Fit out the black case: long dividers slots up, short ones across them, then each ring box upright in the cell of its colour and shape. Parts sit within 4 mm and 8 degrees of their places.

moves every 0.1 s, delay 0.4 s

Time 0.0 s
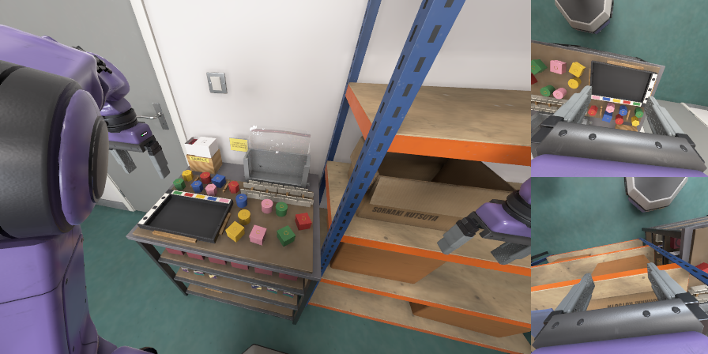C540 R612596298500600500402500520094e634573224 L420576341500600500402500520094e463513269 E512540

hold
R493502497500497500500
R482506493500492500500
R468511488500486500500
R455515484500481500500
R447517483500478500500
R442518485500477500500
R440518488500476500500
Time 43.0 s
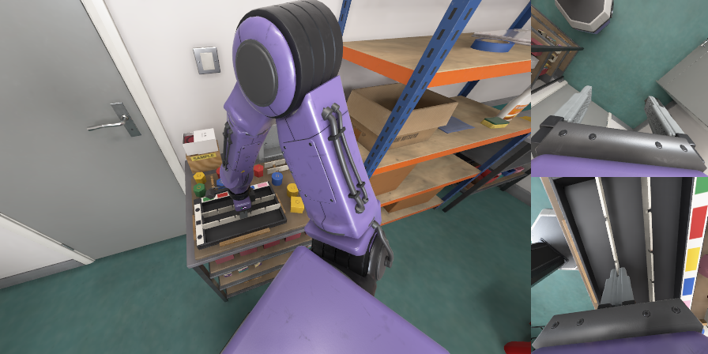C546 R479643335500600500468500595002e505515304 L363574211500600500437500422094e447509210 E450547

hold
hold
hold
R500500500500500500522
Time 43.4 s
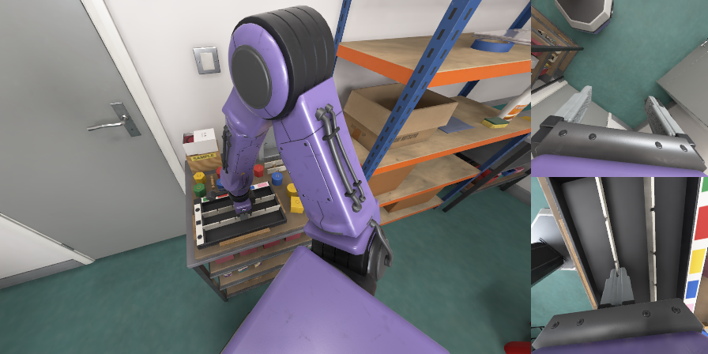C546 R479646335500600500467500595002e503516306 L363574211500600500437500422094e447509210 E450547

hold
hold
hold
R501498500
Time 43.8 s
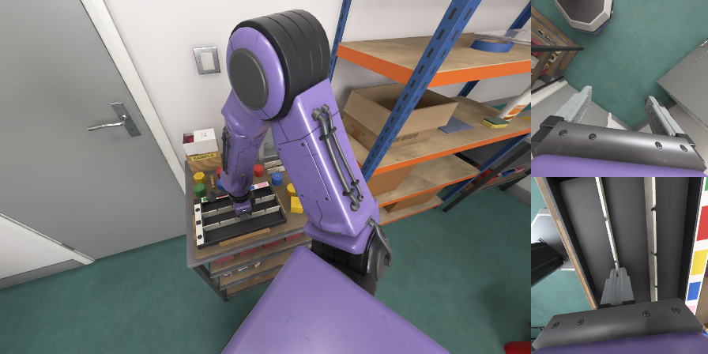C546 R479647335500600500468500595002e503516306 L363574211500600500437500422094e447509210 E450547

R501487500
R503474503
R509466515
R517465528
R526475542e529493512
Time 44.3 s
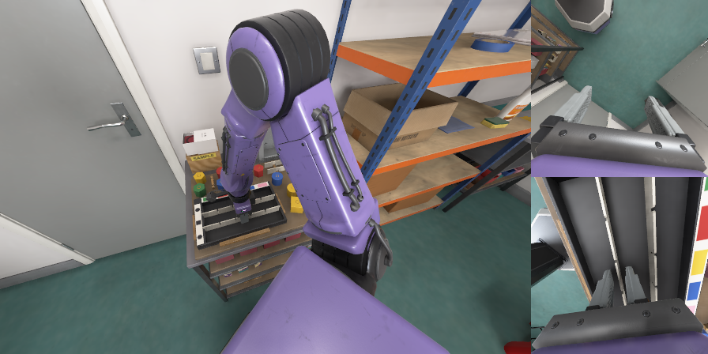C546 R479646335500600500468500595024e503516306 L363574211500600500437500422094e447509210 E450547

R532485552
R536495558
R537499561
R538500561
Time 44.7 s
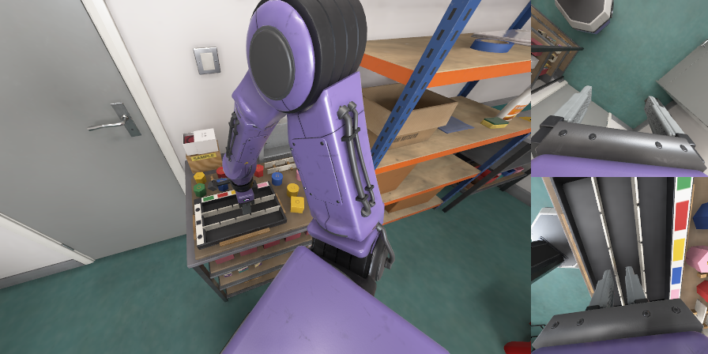C546 R482636341500600500468500595024e509512303 L363574211500600500437500422094e447509211 E450547

R538500561
R538500561
R538501561
R538501561e522521533
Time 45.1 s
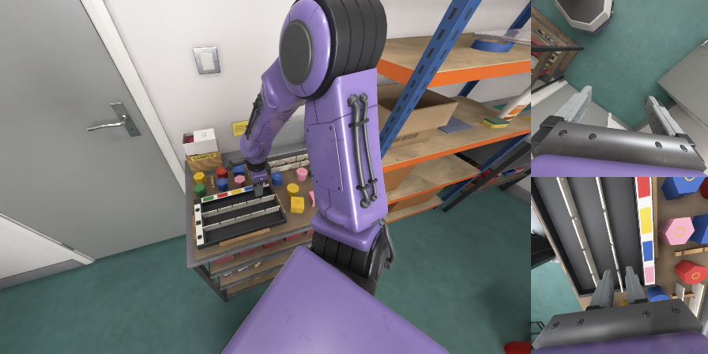C546 R491634356500600499468500595024e517513311 L363574211500600500437500422094e447509210 E450547

R538501561
R537503561
R536507558
R529515548
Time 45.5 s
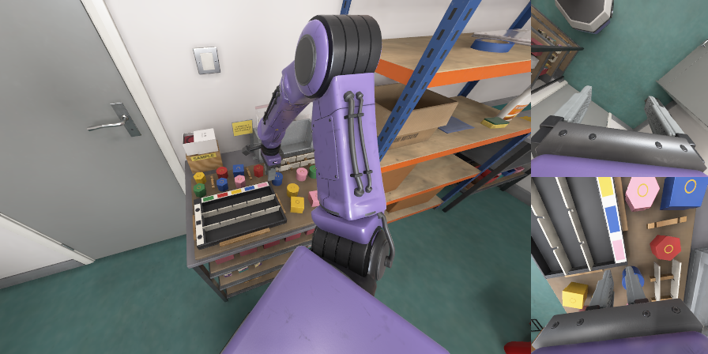C546 R505634378500600499468501595024e523518322 L363574211500600500437500422094e447509210 E450547

R521522534
R511521520
R505515509
hold
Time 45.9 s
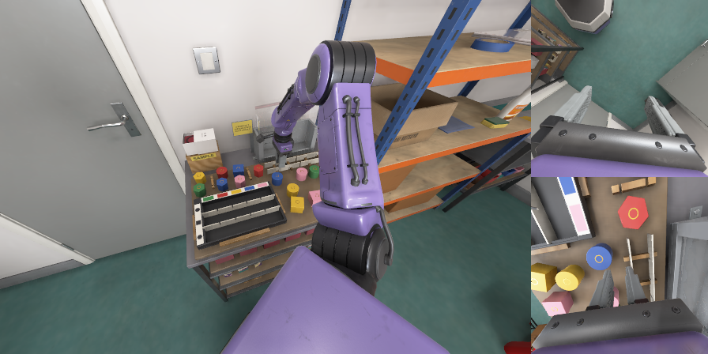C546 R515634396500600499468501595024e529526333 L363574211500600500437500422094e447509210 E450547

hold
hold
hold
hold
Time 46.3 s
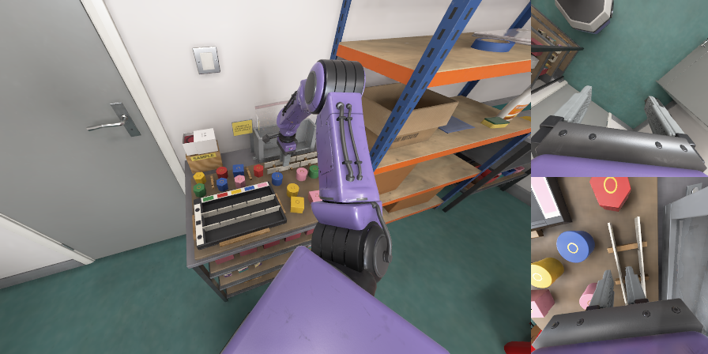C546 R520641405500600499468501595024e531534339 L363574211500600500437500422094e447509210 E450547

R499505499
R500510498
R500518498
R500521499
R500517500
hold
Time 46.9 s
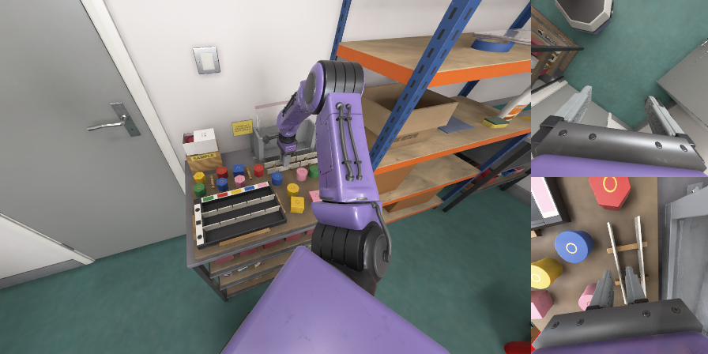C546 R520641405500600500468500595024e531534340 L363574211500600500437500422094e447509210 E450547

hold
hold
hold
hold
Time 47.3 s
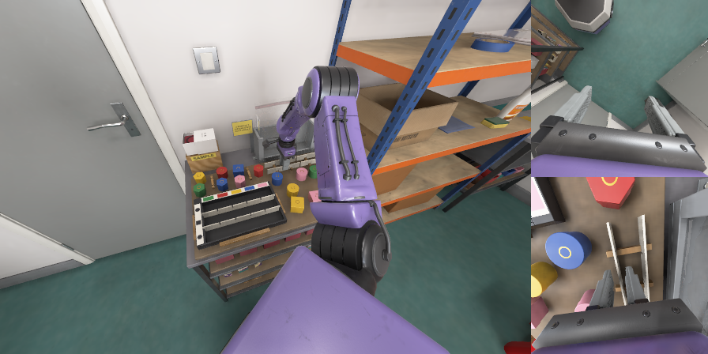C546 R520647404500600500468500595024e530537342 L363574211500600500437500422094e447509210 E450547

R500500500500500500476
hold
hold
hold
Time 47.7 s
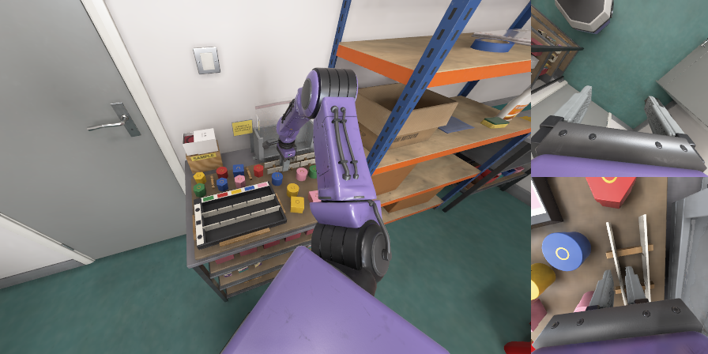C546 R520648404500600500468500595024e530538342 L363574211500600500437500422094e447509210 E450547

R500492500
R500479499
R497466495500498500500e506479486
R493459488500493500500
R488461481500486500500
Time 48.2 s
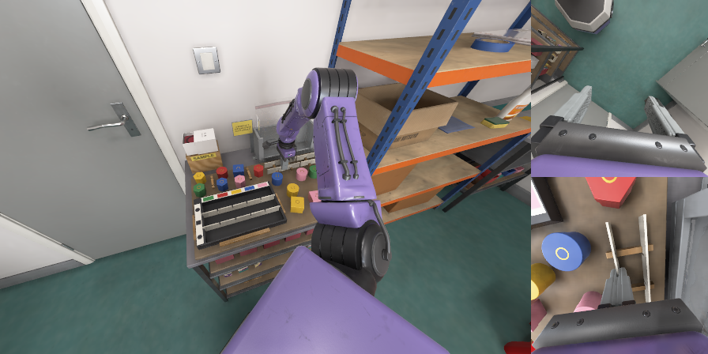C546 R520648404500600500468500595002e530538342 L363574211500600500437500422094e447509210 E450547

R485469475500480499500
R481478471500477499500
R480486469500476499500
R479492467500476499500
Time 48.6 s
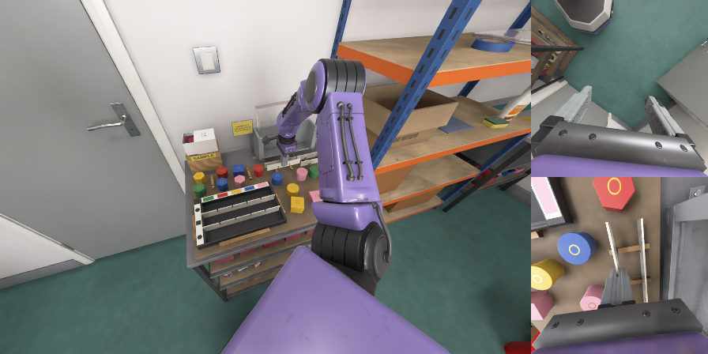C546 R520642403500600500467500594002e532532338 L363574211500600500437500422094e447509210 E450547

R479495466500475500500
R479497466500475500500
R478499466500475500500
R478500466500476499500e502490487
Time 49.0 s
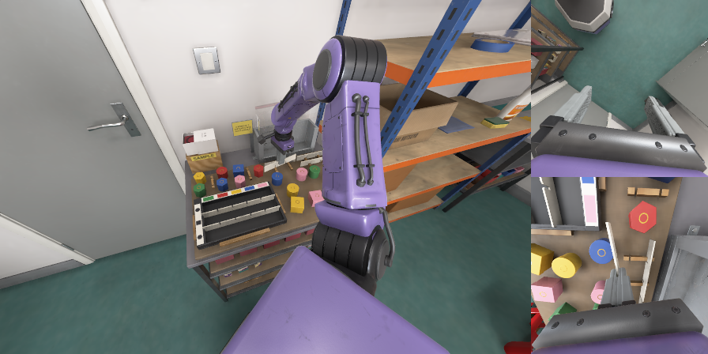C546 R514631395501600501445500583002e532524331 L363574211500600500437500422094e447509210 E450547

R478500466500476499500
R479500466500475500500
R479499466500475500500
R478500466500475500500
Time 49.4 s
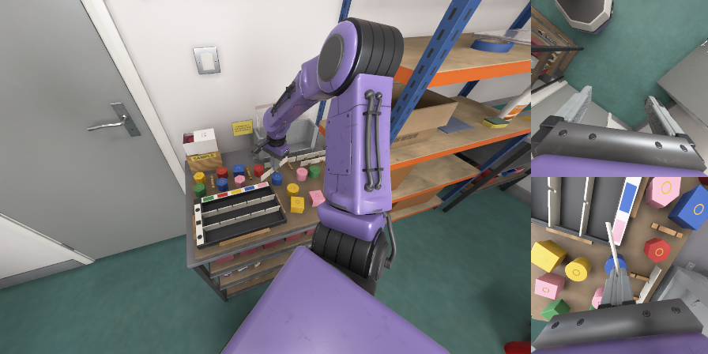C546 R508630384501600502424500565002e532519326 L363574211500600500437500422094e447509210 E450547

R478500466500476500500
R478500466501475500500
R478500466501475500500
R479500466501475500500
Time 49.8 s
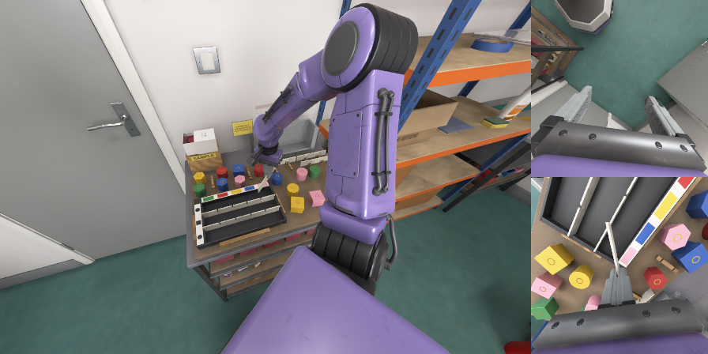C546 R501630373501600502409500542002e533516321 L363574211500600500437500422094e447509210 E450547

R479500466500476500500e501496494
R479502466500476500500
R478506467500476500500
R481511471500477500500
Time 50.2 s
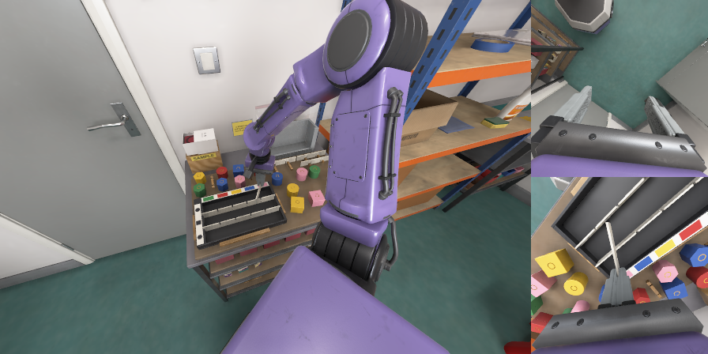C546 R494630362500600504401500515002e532514317 L363574211500600500437500422094e447509210 E450547

R486516478500479500500
R491518485500484501500
R496517493
R499513497
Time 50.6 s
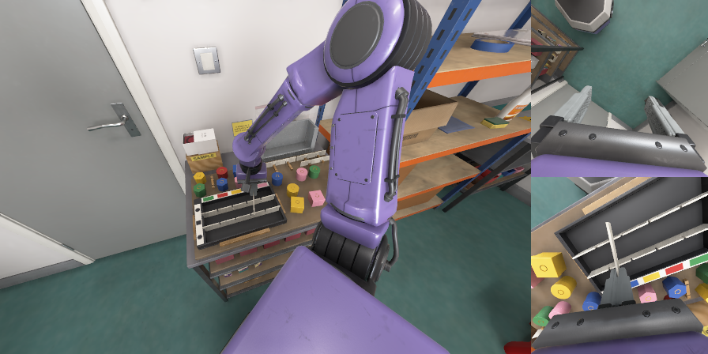C546 R487631351500600504401500488002e531513315 L363574211500600500437500422094e447509210 E450547

hold
R500503500
hold
hold
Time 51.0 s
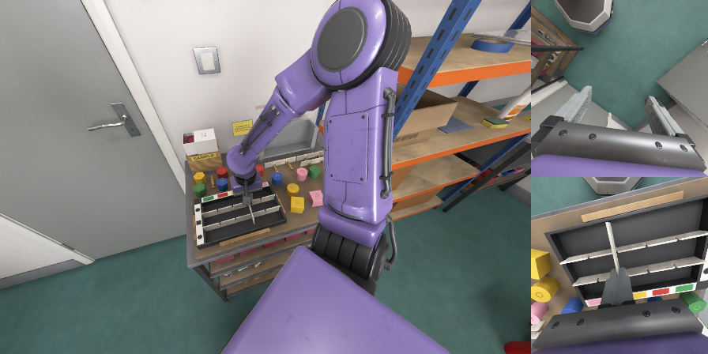C546 R483636345499600504405500469002e528514317 L363574211500600500437500422094e447509210 E450547

R500500500
hold
hold
hold
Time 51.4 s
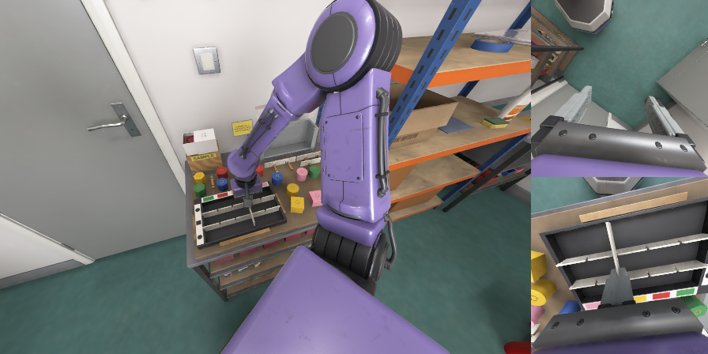C546 R483638345498600504405500468002e526515318 L363574211500600500437500422094e447509210 E450547

hold
R500501500
R500503500
R500505500
R500506500
R500507500
R500507500
R500506500
R501504498
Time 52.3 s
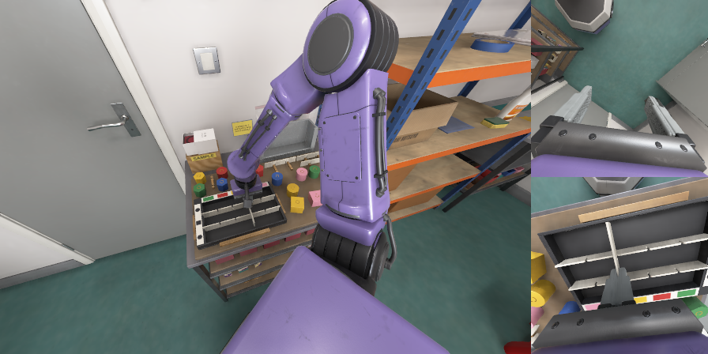C546 R483639345498600504405500468002e526515319 L363574211500600500437500422094e447509210 E450547

R501503498
R501503498498499499500
R500504499497499499500
R500505500497500499500
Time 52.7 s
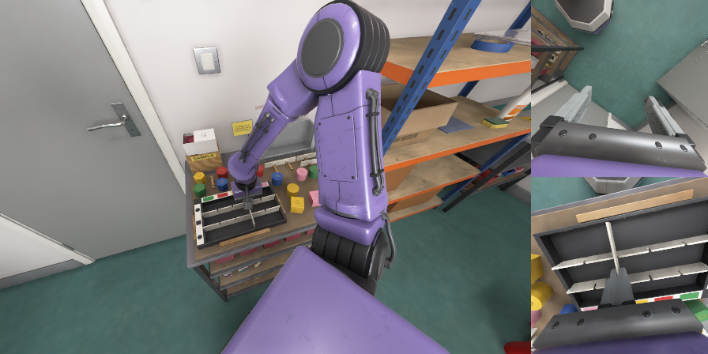C546 R483641345498600504405500468002e524516319 L363574211500600500437500422094e447509210 E450547

R500506501497500499500
R500506501
R499506501
R500506500
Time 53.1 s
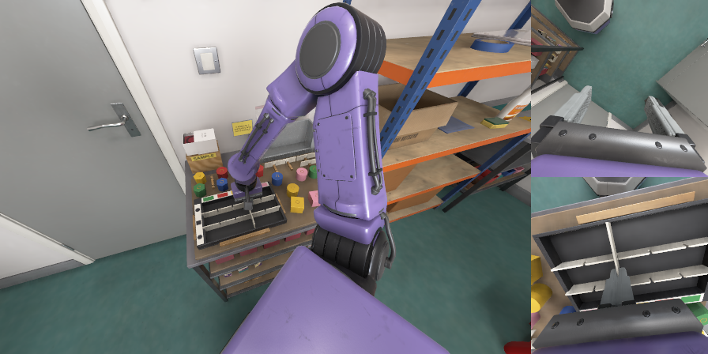C546 R483642344499600502406500467002e524517321 L363574211500600500437500422094e447509210 E450547

R500506500
R500505500
R500505500
R500505500
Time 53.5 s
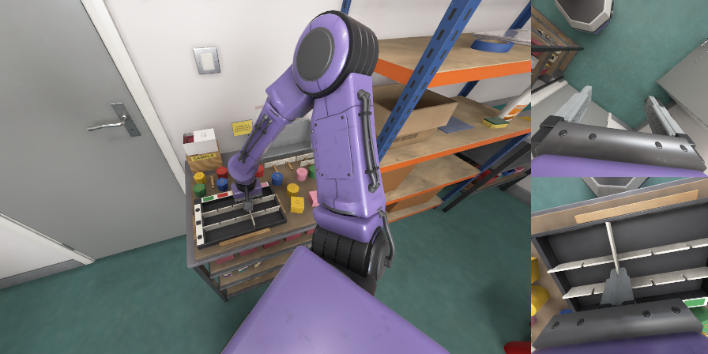C546 R483644344500600500406500467002e523518323 L363574211500600500437500422094e447509210 E450547

R500505500
hold
hold
hold
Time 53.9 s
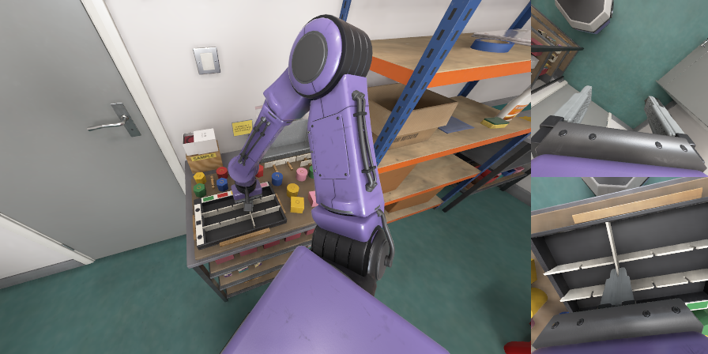C546 R483646344500600500406500467002e522519324 L363574211500600500437500422094e447509210 E450547

R500500500500500500522
hold
hold
hold
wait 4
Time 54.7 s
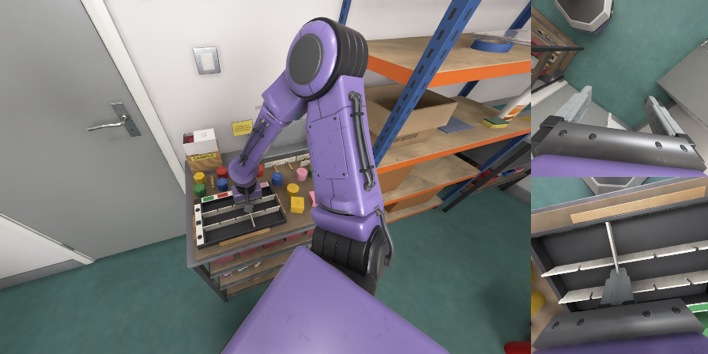C546 R483647344500600500406500467002e521520324 L363574211500600500437500422094e447509210 E450547

R500498500
R501487501500498500500e514496498
R502475503500495500500
R505467511500488500500
R510467520500482500500
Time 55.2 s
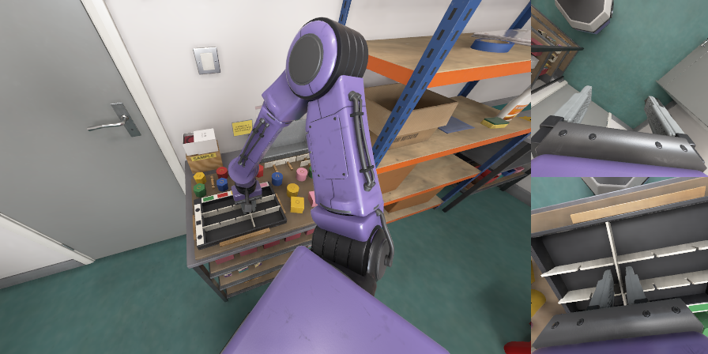C546 R483647344500600500406500467024e521520324 L363574211500600500437500422094e447509210 E450547

R515474530500477500500
R518483537500475500500
R520492541500475499500
R521497543500475499500e533521520
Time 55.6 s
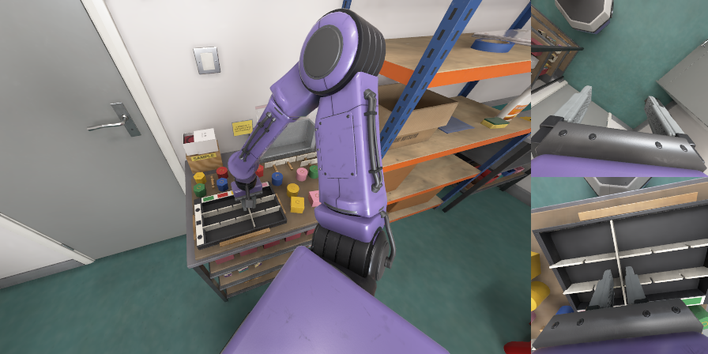C546 R484641345500600500407500463024e527518323 L363574211500600500437500422094e447509210 E450547

R521499544500475499500
R522500544500474500500
R522501544501474500500
R522500544501475500500
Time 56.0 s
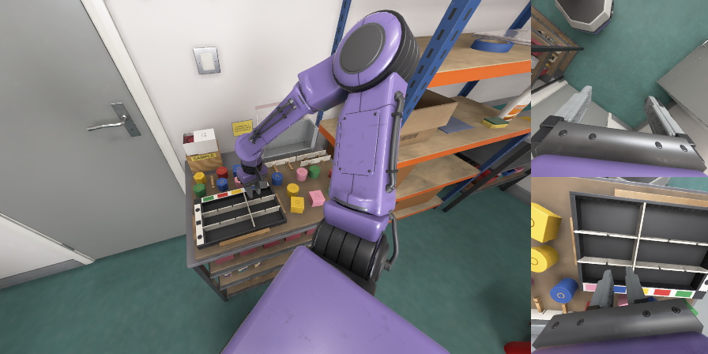C546 R489634356499600500420499440024e540520326 L363574211500600500437500422094e446509210 E450547

R522500544501475500500
R521500543500475500500e521527514
R521500543500475500500e519529514
R521500543501475499500e516529514
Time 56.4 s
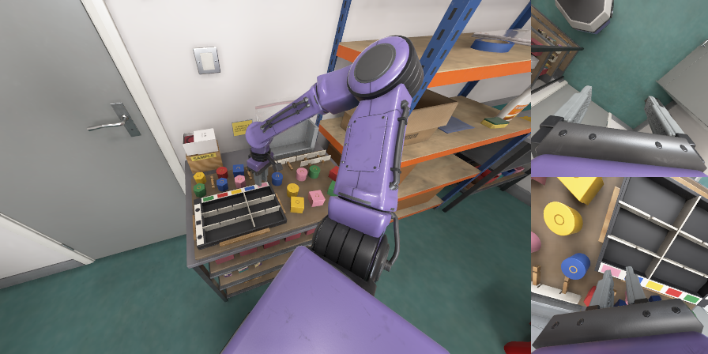C546 R495634370500600499441499420024e550528332 L363574211500600500437500422094e447509210 E450547

R522500544501475499500
R522500543501474500500
R521501544500474500500
R521501544501474500500
